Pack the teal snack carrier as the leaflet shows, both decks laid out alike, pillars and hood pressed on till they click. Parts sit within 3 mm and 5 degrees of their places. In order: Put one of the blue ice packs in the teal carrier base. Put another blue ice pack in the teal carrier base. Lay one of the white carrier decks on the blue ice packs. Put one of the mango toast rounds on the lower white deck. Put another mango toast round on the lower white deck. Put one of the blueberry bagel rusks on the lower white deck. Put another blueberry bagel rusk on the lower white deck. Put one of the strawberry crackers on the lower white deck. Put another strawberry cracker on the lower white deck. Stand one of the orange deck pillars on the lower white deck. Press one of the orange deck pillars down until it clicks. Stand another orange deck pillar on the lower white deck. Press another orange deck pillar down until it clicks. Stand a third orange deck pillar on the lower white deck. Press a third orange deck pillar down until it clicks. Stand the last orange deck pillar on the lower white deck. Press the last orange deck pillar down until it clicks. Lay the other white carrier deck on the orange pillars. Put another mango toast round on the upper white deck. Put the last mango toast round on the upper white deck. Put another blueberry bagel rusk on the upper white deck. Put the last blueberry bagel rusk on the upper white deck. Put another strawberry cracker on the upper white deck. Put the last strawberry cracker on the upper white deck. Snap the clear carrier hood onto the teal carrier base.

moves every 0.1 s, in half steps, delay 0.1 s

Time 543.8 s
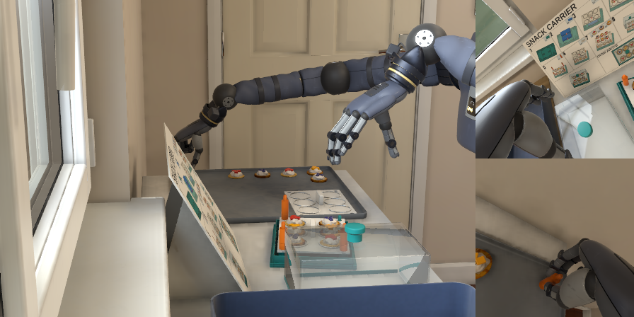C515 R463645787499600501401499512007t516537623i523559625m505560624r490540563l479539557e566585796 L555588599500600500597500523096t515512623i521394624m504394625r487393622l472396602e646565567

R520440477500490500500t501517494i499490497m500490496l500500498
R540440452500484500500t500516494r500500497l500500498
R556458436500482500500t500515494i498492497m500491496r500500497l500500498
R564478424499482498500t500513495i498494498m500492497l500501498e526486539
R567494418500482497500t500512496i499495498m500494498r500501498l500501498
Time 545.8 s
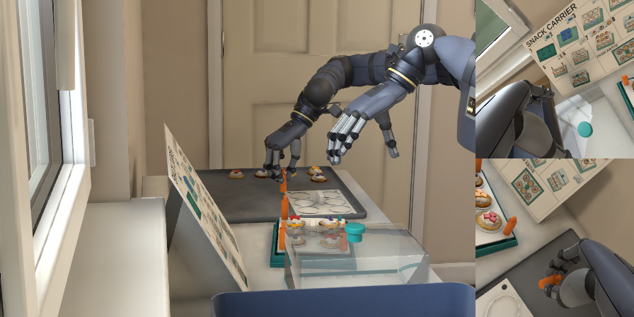C515 R530632709500600501414500449008t515536624i523558625m506560625r490543557l478542552e568583800 L555588599500600500597500523096t515512623i521394624m504394625r487393622l472396602e646565567

R568502420499482498500t500506498e473512447
R568502420499482498500l501500499e473514441
R568502420500480500500t500507498e474514433
R565500423500480500500t500508498e475508432
R554500435500486500500t500508497
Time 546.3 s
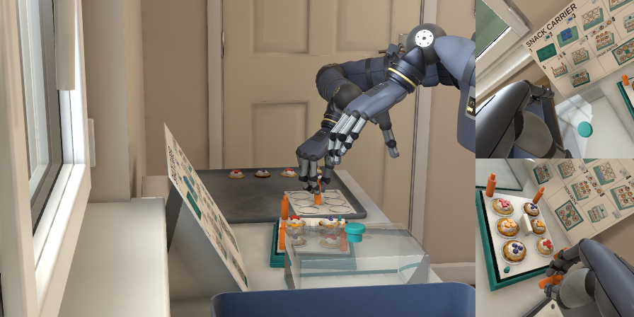C515 R547632689500600500424500435008t515535624i523558624m506560625r490543556l478542551e562586787 L555588599500600500597500523096t515512623i521394624m504394625r487393622l472396602e646565567

R540500452500490500500
R523500475499494498500
Rt500510497i500496499m500494497
Rt500513496i499494499m500492497
R498500501t501515495i499494498m500491496
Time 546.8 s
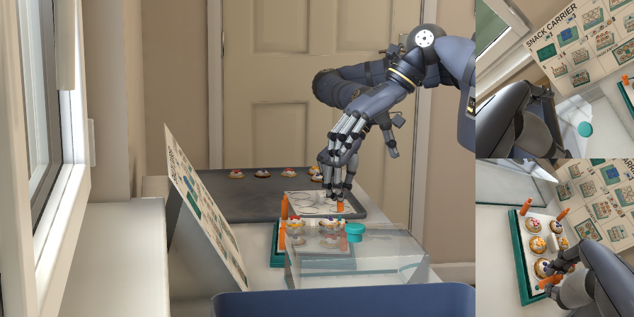C515 R556632679500600500430500429008t515536624i523558625m506559625r490543556l479542551e559587776 L555588599500600500597500523096t515512623i521394624m504394625r487393622l472396602e646565567

hold
Rt500512496i499495498m500493497
R500502500498500501500t500510497i499497499m500494497
R500504503496500501500t500509497
R501506504494500502500
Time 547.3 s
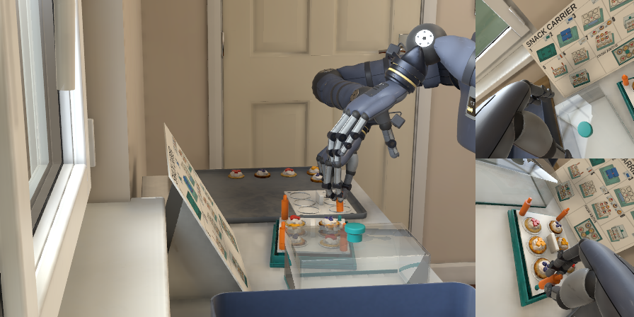C515 R556632679500600499430500429007t515536624i523558625m506559625r490543556l479542551e559588777 L555588599500600500597500523096t515512623i521394624m504394625r487393622l472396602e646565567

R500506503t500509497
R500508500
R502510499
R502512499
R500512500
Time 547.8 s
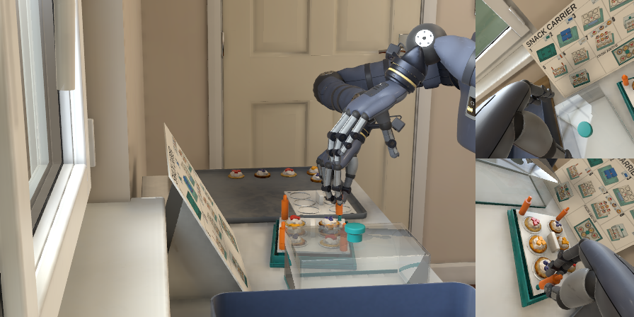C515 R556635679499600497430497429008t515536624i523558625m506559625r490543556l479542551e560590778 L555588599500600500597500523096t515512623i521394624m504394625r487393622l472396602e646565567

R500512500
R500510500
R500506500
hold
hold
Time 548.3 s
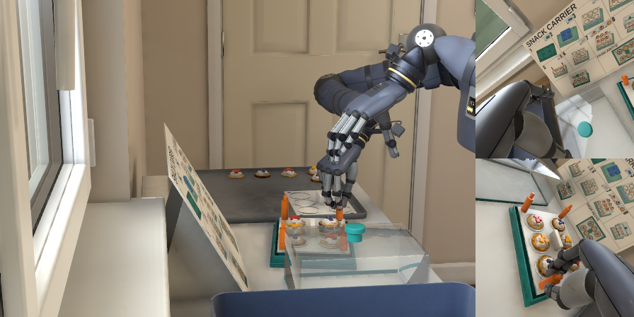C515 R556637679499600497430497429008t515536624i523558625m506559625r490543556l479542551e561591778 L555588599500600500597500523096t515512623i521394624m504394625r487393622l472396602e646565567

hold
Rt500505499i500498500m500497499
Rt499500500i500499500m500499500
Rt500498500i500501500m500501500
Rt500498500i500503500m500503500
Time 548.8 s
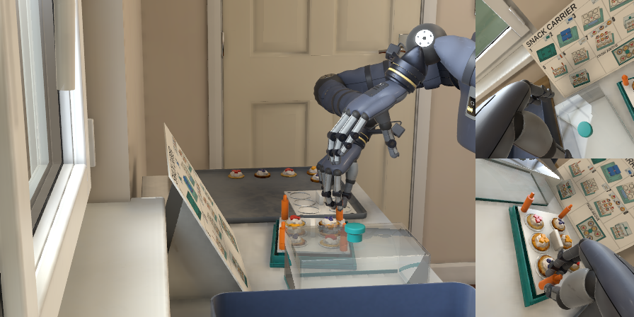C515 R556637679499600497430497429009t515534624i523558625m506560625r490543556l479542551e561591778 L555588599500600500597500523096t515512623i521394624m504394625r487393622l472396602e646565567

Rt500497500i500505500m500504500
Rt500494500i500507500m500506500r500499502l500499501
Rt500494500r500497503l501497503
Ri500504500r500498506l500498505
Rr500499504
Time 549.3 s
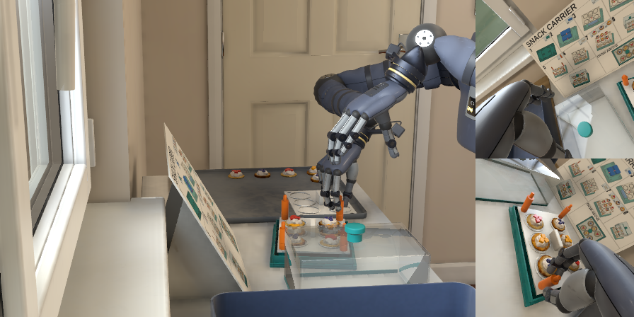C515 R556637679499600497430497429023t515528624i523566625m506567625r490541558l479540553e561591778 L555588599500600500597500523096t515512623i521394624m504394625r487393622l472396602e646565567

Rr500500503l500500502
R501492502r500500502l500500503
R501476502r500500502
R500462500503500500500r500500502
R502452499507500499500r500500502l501500502
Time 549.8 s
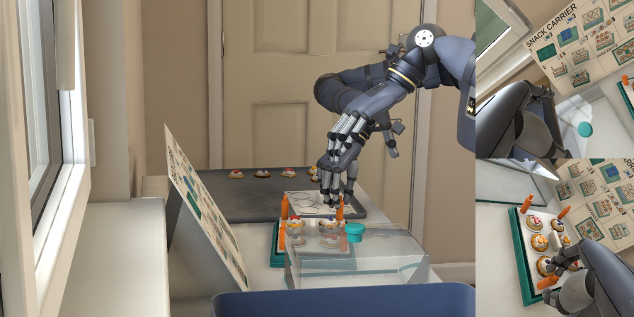C515 R556635679499600497430497429025t515527624i523567625m506567625r490540563l478539558e560590778 L555588599500600500597500523096t515512623i521394624m504394625r487393622l472396602e646565567

R494460490r500500502e487466482
R479480479
R476500478
R488510489
R499516498
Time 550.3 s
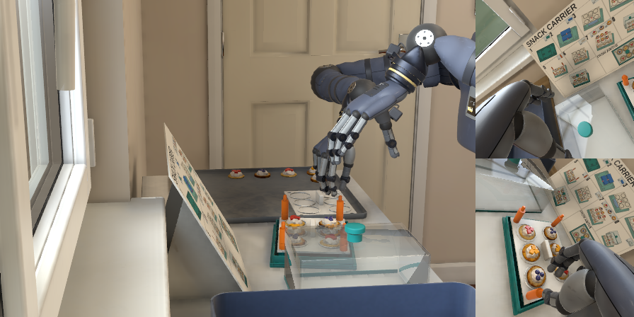C515 R553628676499600500430500429025t515527624i523567625m506567625r490540566l479539560e558584773 L555588598500600500597500523096t515512623i521394624m504394625r487393622l472396602e646565567

R501520502
R500522503
R500528503
R498530504502500499500t501497501
hold
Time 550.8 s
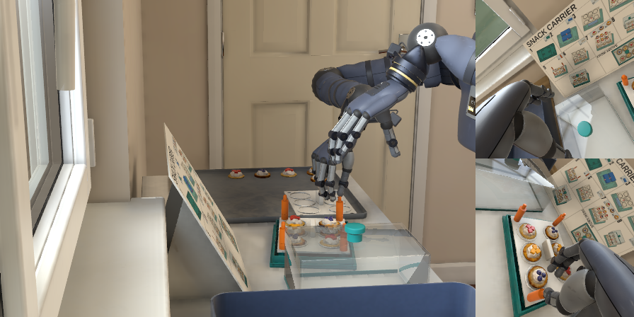C515 R553630675499600500430499429023t514529623i523567625m506567625r490540566l479539560e558586773 L556587599500600500597500523096t515512623i521394624m504394625r487393622l472396602e646565567

Rt502495502
Rt502495502
Rt503494502
R497516503t503494502
R497492503t503493503
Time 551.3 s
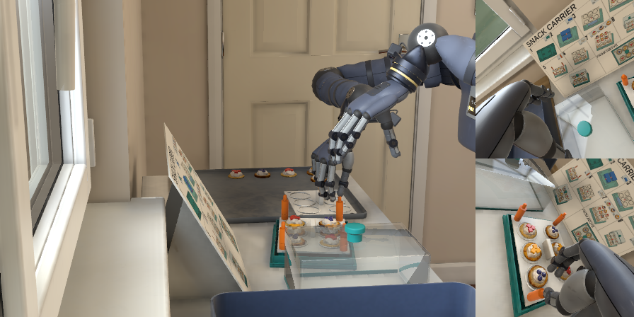C515 R553630676500600500430500429023t514529623i523567625m506567625r490540566l479539560e558586773 L556587599500600500597500523096t515512623i521394624m504394625r487393622l472396602e646565567

R499478520498506501500t501499501m500499500
R499472551498518501500t500508498i500496499m500495499r500500499l500500498
R498480581498526501500t498503499i500499500m500499500r500500501l500499500e515484564
R497494598500530500500t499500500l500500501
R494502603500534500500m500503501l500500501
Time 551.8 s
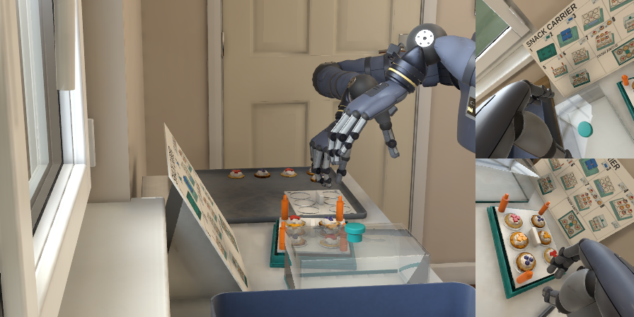C515 R552626691500600500418500442022t515528624i523565625m506565625r490540566l479539559e561583786 L556587599500600500597500523096t515512623i521394624m504394625r487393622l472396602e646565567

R495506602500534500500
R497508600502534499500m500501500
R495510602502534499500e546492574
R496522599502532499500e551496575
R496536593500532500500e553500565
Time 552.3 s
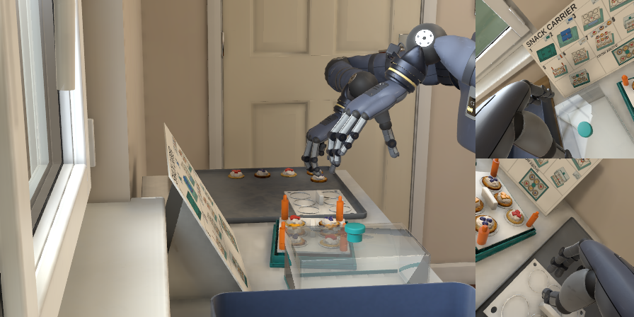C515 R550628716500600500405500468024t515527624i523566625m506567625r490540566l479539560e570583804 L555587599500600500597500523096t515512623i521394624m504394625r487393622l472396602e646565567

R498548571500530500500
R498552541503524500500
R499540517503516500500
R500518503
R500504500
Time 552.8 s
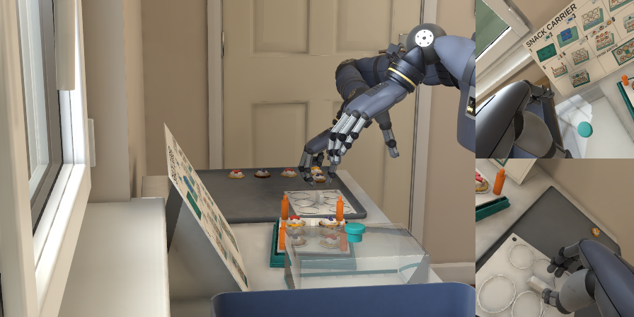C515 R550639730500600500401500490024t515527624i523566625m506567625r490540566l479539560e579586813 L555588598500600500597500523096t515512623i521394624m504394625r487393622l472396602e646565567

hold
hold
R501520502
R501538502499500498500
R501538502
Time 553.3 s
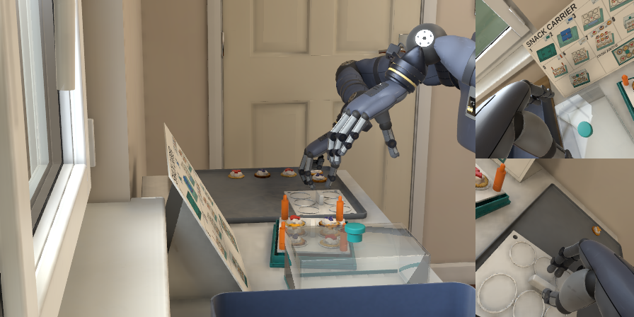C515 R550643730500600500401500490024t515527624i523566625m506567625r490540566l479539560e580588813 L555588599500600500597500523096t515512623i521394624m504394625r487393622l472396602e646565567

R501528502t500505500i500497500m500496500
R502520499t500506500i500496500m500495500
R500516500m500495500
R500508500t500505500i500496500m500495500
Rt500504500i500496500m500495500
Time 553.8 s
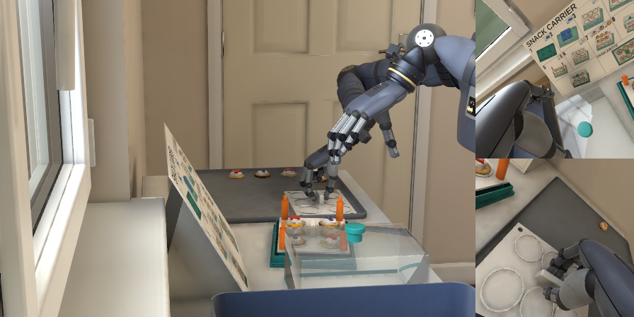C515 R550649730500600500401500490013t515533625i523562625m506561625r490540566l479539560e580591813 L555588599500600500597500523096t515512623i521394624m504394625r487393622l472396602e646565567

Ri500496500
Rt500506498i500499499m500497498r500500499
Rt501517493i499494497m500493496r500500497l500500498
Rt502524489i498491496m499490494l501500497
R500496500i498490496r500500497
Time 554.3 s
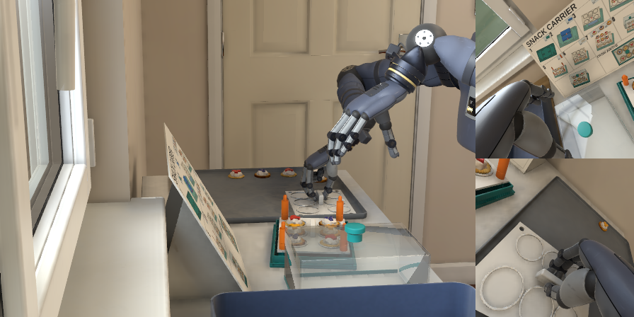C515 R550649730500600500401500490007t516537623i523559624m506559625r490540564l479539558e580591813 L555588599500600500597500523096t515512623i521394624m504394625r487393622l472396602e646565567

R500478500t503526488i498487495m499487493r500500497l501501497
R500454500t504529486i498485494m500485492
R499430493500502500500r500500497l500500498e485470495
R496416480500504500500r500500497l500500498e472470479
R492418454500506500500t503528487i497486495m497486493l500500498e451478450
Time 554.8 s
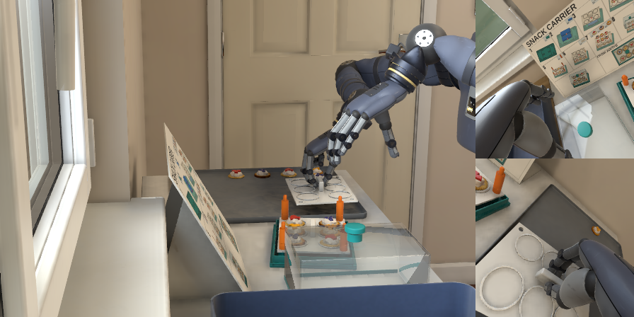C515 R550635728500600500400500491006t516538623i524559624m509558624r491540560l479540554e577585812 L555587599500600500597500523096t515512623i521394624m504394625r487393622l472396602e646565567

R490432430500506500500t502526488i497487495m497487494r499501497l500501498e436486423
R485452410500506500500t502524489i498488495l500501498e431492401
R483470401500506500500t502523490i499488495m499488495e437498390
R483482398500506500500t502522491i499489496m499489495r500501499l500501499e448498384
R485488397500506500500t502521491l500501499
